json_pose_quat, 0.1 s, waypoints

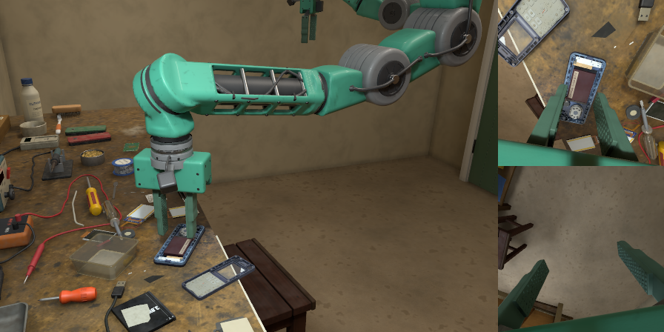R 444 -439 1006, 0 0 -100, 0 -100 0, 104. L 374 644 790, 0 1 -100, 98 19 0, 38. Base. Camera 32 1178 1160, 35 -86 -37, -93 -37 0
{"right": {"position": [0.444, -0.439, 1.006], "rotation": [0.000, 1.000, 0.000, 0.000], "gripper": 0.104}, "left": {"position": [0.374, 0.644, 0.790], "rotation": [0.002, -0.635, -0.772, -0.003], "gripper": 0.038}, "base": [0.000, 0.000, 0.000]}

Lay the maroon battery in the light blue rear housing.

{"right": {"position": [0.444, -0.438, 1.006]}, "left": {"position": [0.373, 0.651, 0.813], "rotation": [0.002, -0.639, -0.769, -0.003], "gripper": 0.070}}
